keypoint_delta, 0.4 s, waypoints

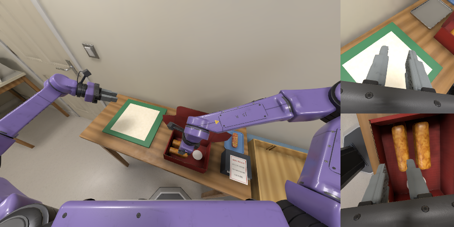R 57 526 206, -16 99 6, 33 0 94, 31. L -295 417 441, 77 57 28, 34 -1 -94, 30. Base. Head 0 52. Camera 666, 0 78 62, 100 0 0

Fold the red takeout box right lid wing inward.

R500500500 L500500501 B470501470
